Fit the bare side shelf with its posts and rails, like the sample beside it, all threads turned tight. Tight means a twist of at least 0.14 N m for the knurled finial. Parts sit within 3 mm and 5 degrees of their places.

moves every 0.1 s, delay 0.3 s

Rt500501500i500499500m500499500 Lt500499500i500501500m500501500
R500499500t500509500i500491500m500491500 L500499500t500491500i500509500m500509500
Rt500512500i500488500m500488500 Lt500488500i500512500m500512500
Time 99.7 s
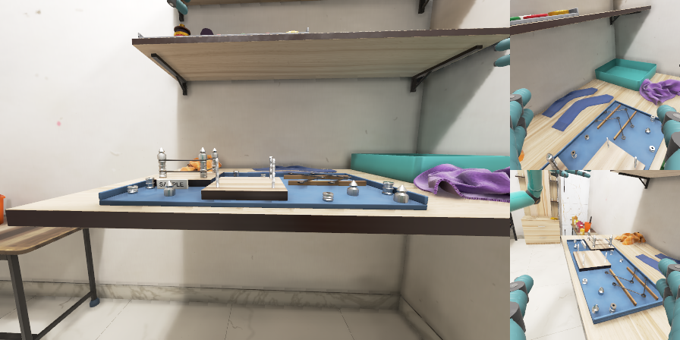C507 R591462301409519538535485592126t500425646i512574647m488574647e632509234 L477429325573523565562519424126t500575645i512426647m488426647e376461278 E502507

R500499500t500511500i500489500m500489500 L500499500t500489500i500511500m500511500
R500499500t500508499i500490499m500490499 Lt500491500i500511500m500511500
Rt500507500i500489500m500489500 Lt500493500i500511500m500511500
Rt500506500i500489500m500489500 Lt500494500i500511500m500511500
Rt500506500i500488500m500488500 Lt500494500i500511500m500511500
Rt500507500i500489500m500489500 Lt500494500i500511500m500511500
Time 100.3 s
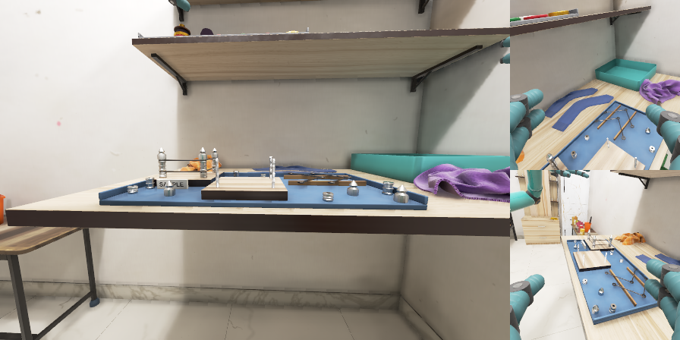C507 R591462301409519538535485592105t500438646i512560647m488560647e632509234 L477428325573523565562519424105t500562646i512440647m488440647e376461278 E502507

Rt500508500i500489500m500489500 Lt500493500i500511500m500511500
Rt500508500i500488500m500488500 L500499500t500492500i500511500m500511500
R500496500t500508500i500488500m500488500e498498503 L500495500t500491500i500512500m500512500e501497501
R500489500t500509500i500488500m500488500e497494507 L500489499t500491500i500512500m500512500e501492501
R500482499t500509500i500488500m500488500e497488508 L500482499501500500500t500491500i500512500m500512500e502486500
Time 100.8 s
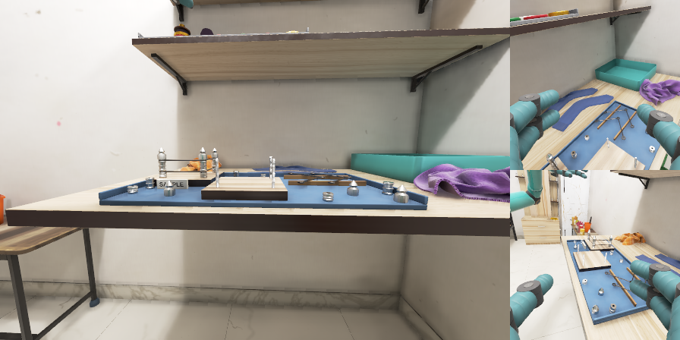C507 R591462301409519538535485592078t500448646i512543647m488543647e632509234 L477428325573523565562519424079t500552646i512456647m488456647e376461278 E502507

R500476499501500500500t500510500i500489500m500489500e498483508 L500476499t500491500i500511500m500511500e503481502
R500476500t500512500i500494500m500494500e498481507 L500475499t500489500i500506500m500506500e503480501
R500479500t500512500i500496500m500496500e498482504 L500479499t500488500i500505500m500505500e502481500
R500480499t500512500e498482503 L500481500t500487500e501482499
R500482499t500504499i500495499m500495499e497482502 L500482500t500495499i500505499m500505499e500482498
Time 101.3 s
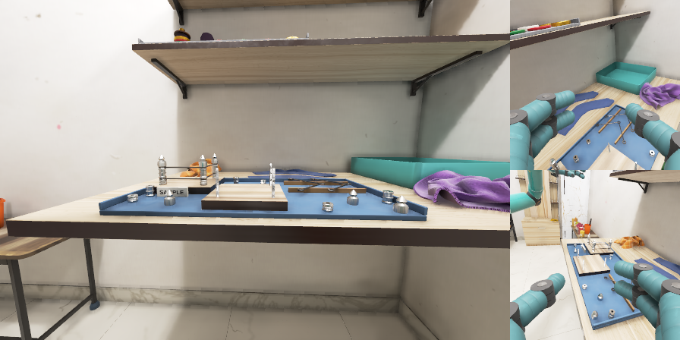C507 R591461303410519539536485592048t500461646i512526647m488526647e630511239 L476428327573522564561520424050t500539646i512473647m488473647e376462282 E502507

R500480500t500509496i500491497m500491497e497480502 L500479499t500490496i500509497m500509497e500480497
R500478500t500503500i500501500m500501500e498478502 L500477499t500497500i500500499m500500499e501479497
R500478500i500503501m500503501e498479502 L500478500i500497501m500497501e501479497
R500481500e497481501 L500481500e500481495
R500481500e497480500 L500481500t500501500e500481495
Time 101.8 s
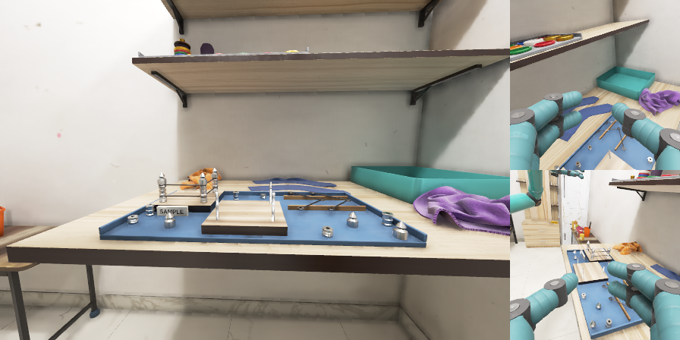C507 R590462301410519538536484592028t500475645i512519646m488519646e628513239 L475429325573522565562520424028t500525645i512480646m488480646e376464279 E502507

R500482500i500501500m500501500e496480499 L500482501e500481494
R500488501e494483497 L500488502e499484492
R500496502499500500500e495490496 L500497503499500500500e499492494
R500501502 L500503503
R500502501499500500500
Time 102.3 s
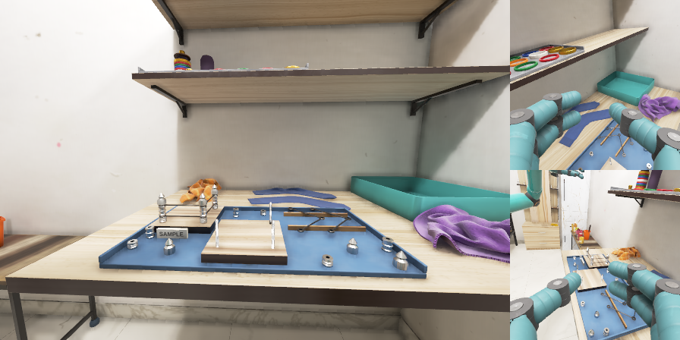C507 R591461298410519538536484592028t500477646i512522647m488522647e628512237 L477428323573522565562520424029t500524645i512478647m488478647e378463275 E502507

R500499500
hold
hold
B504501500
B516505500
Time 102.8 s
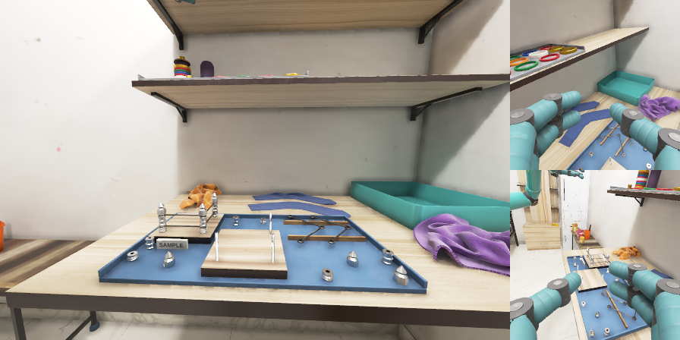C507 R590468299409520537535486593029t500477646i512522647m488522647e626517237 L475435323573523565562519424029t500524645i512477647m488477647e376469271 E502507

B531510500
B541513499
B543514499
B536512500
B522507500
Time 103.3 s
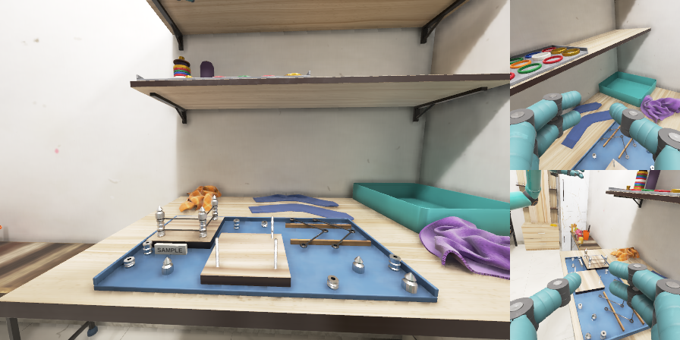C507 R593465298410519538536485592029t500477646i512522647m488522647e628515237 L479432322573522565562519424029t500524645i512477647m488477647e379466273 E502507

hold
hold
hold
hold
hold
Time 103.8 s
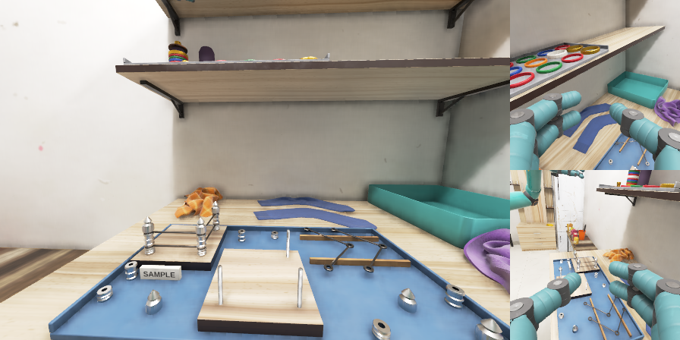C507 R590468300409520538535486592029t500477646i512522647m488522647e626516236 L476435324573523565562519424029t500524645i512477647m488477647e377468272 E502507

hold
hold
E500501
E497516
E493543
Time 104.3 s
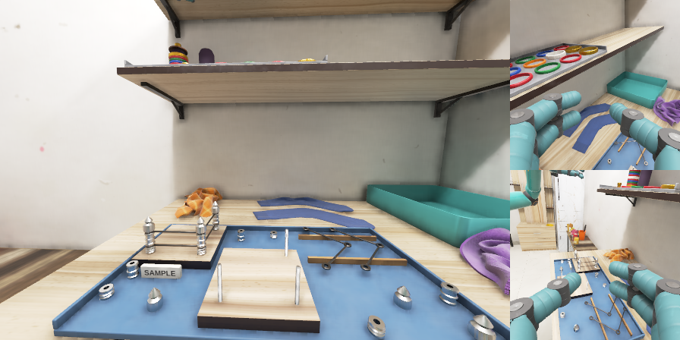C507 R590463299409520536534485593029t500477646i512522647m488522647e627512236 L476430320572522566563519425029t500524645i512477647m488477647e377464268 E502507

R500500500 L500500500 E489568
E488577
E491563
hold
hold
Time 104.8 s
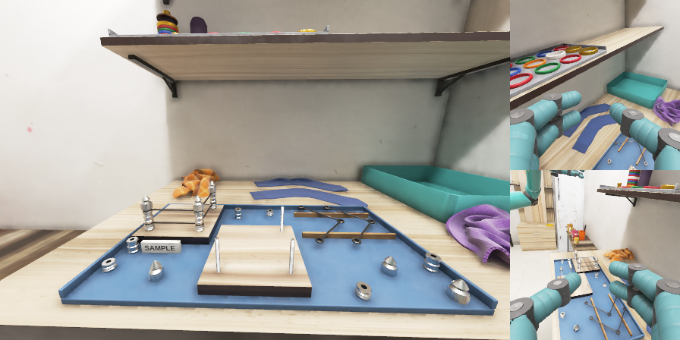C513 R590464299409520537534485593029t500477646i512522647m488522647e626513237 L475430322572522566563519425029t500524645i512477647m488477647e376464270 E501515

hold
hold
hold
hold
hold
